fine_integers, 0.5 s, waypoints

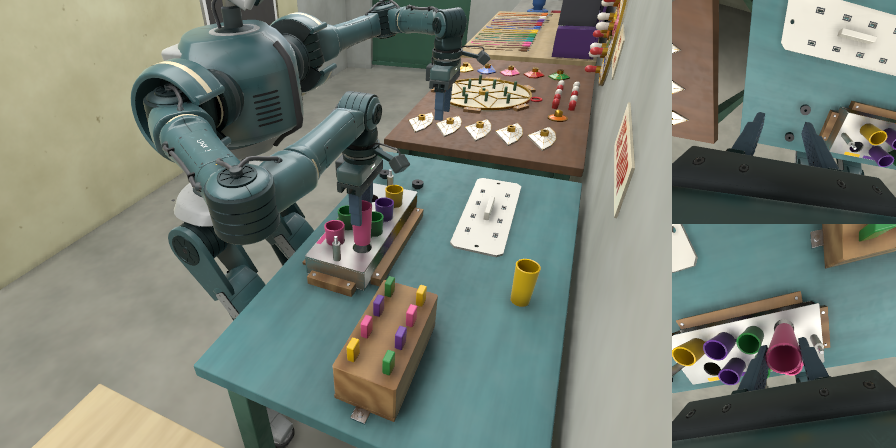R 342 -98 137, -1 1 -100, 0 -100 -1, 40. L 385 331 195, 0 1 -100, -1 -100 -1, 53. Base. Camera 645 -785 627, -38 73 -57, 90 43 -5
34225,-9764,13707,-31304,51,107,4036,38463,33149,19534,-31324,196,-29,5257,0,0,0

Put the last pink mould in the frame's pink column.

34157,-9668,11080,-31301,54,99,3653,38458,33156,19539,-31322,195,-34,5257,0,-1,0
